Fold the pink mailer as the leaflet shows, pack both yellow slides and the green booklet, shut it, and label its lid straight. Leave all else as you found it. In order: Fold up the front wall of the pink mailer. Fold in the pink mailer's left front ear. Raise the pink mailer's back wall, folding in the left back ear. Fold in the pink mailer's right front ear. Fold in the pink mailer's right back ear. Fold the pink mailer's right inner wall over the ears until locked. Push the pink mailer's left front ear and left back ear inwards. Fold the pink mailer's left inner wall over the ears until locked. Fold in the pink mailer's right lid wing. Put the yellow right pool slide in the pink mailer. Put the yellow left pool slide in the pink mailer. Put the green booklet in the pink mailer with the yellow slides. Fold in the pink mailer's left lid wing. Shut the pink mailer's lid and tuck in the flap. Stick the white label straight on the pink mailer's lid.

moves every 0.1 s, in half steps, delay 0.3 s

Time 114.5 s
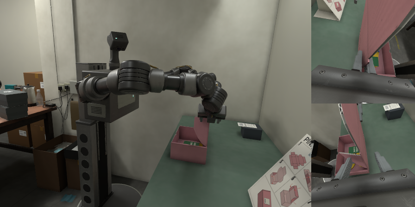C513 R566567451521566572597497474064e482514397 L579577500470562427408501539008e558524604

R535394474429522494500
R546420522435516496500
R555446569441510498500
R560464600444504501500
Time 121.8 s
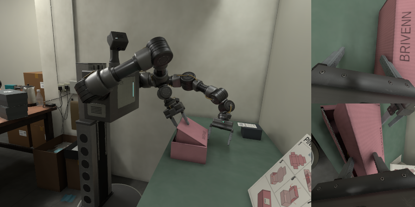C513 R542594492555582482578442475053e505495462 L593614489472585455408490538099e557536558

hold
hold
R500510500506500522504
R493514502513500545500
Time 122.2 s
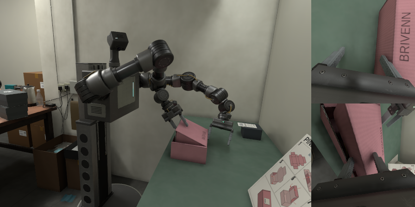C513 R542596492558579481575438476053e506496465 L593614489472585455408490538099e557536558

R493514502520500560500
R490514503522500564500
R493514502522500567500
R493516502521500566500
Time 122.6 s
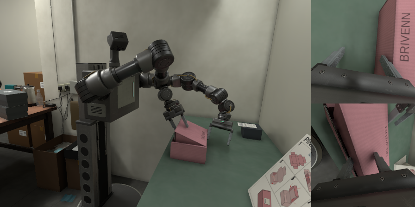C513 R540598492539591486587459472058e506498454 L592614489471585455408489538100e557536558

R496516502518500556500
R496518502515500546500
R499516502512500534500
R500512500509500524500
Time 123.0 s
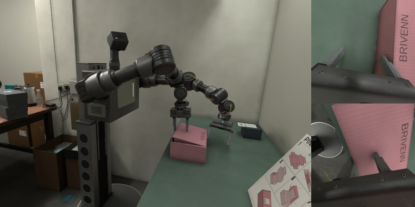C513 R539600493503600498595497469057e507503447 L592614489471584455408489538100e557536558

R500510500503500512500
R500514500
hold
hold
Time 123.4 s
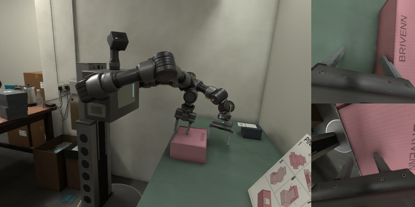C513 R539602493480598506593521470057e510510448 L592614489471584455408489538100e557536558

hold
R498490499502500501460 L513472512500500500460
R499468492502504501460 L524444525500500500460e501472506
R503456457500526500460 L533426535500496500460e499462512
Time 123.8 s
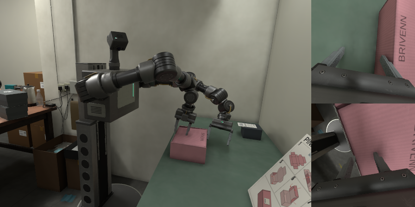C513 R539603493481598505593520470057e510510448 L592614489471584455408489538100e557536558

R507452418498552496461 L531430536499488504460e502468517
R510458384500570493500 L539452542502464511460e509480542
R512460368499578492500e444484372 L546472545501440518472
R514464365499580492500e436484382 L552486554500426523500
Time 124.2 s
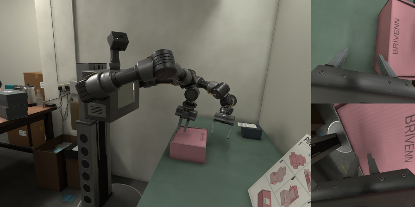C513 R540597488482598507590520460017e508507445 L597604494472584454407489536073e557532559

R515460368497582490500 L554484558498420523500
R513460370497580490500 L551484559498420523500
R510464374499576492500 L551482556499420524500
R507476415499550494500 L550486553499422524500
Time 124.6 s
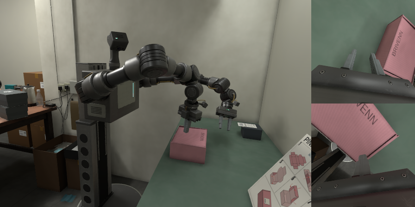C513 R542589463493599514559515421000e498504422 L606598503482582445403477498038e559530571

L555486554499420524500
L553486555498420523500
R501500506 L554486558498420523500
L553486555499420524500
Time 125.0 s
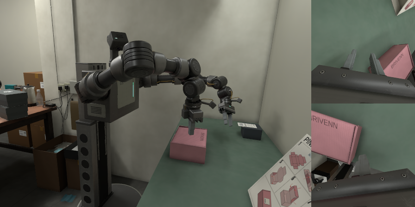C513 R543583442504599514521513403000e486503405 L617595514503580440427461445038e561534590

L550486553498422523500
L543494555486428525500
L535504564469436524500
L529512575452442524500
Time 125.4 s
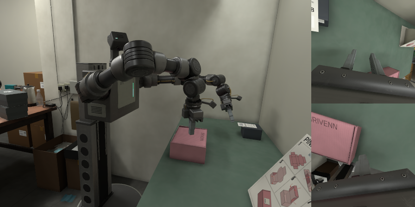C513 R543583443504599513522512403000e486503406 L627592525521581445472451417038e561535597

L525516576443444522500
L523516575442446521500
L520516573440446520500
L520516573440446520500
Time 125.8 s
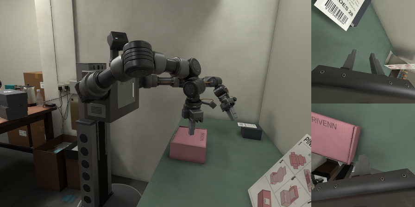C513 R543583443504599513522512403000e486503406 L633593537531572438510432427038e559542608

L520516570444450518500
L514510548462468511500
L506504519482486504500
hold
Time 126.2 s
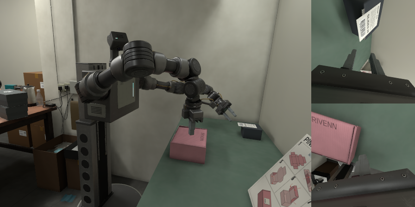C513 R543583443504599513522512403000e486503406 L638597551547551428541415467038e550558628

hold
hold
hold
hold
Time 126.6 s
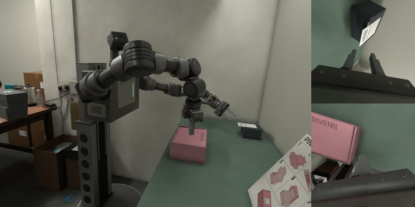C513 R543583443504599513522512403000e486503406 L639597555553543427547413483038e545565634

R497498500 L500502500
R497498500
hold
hold
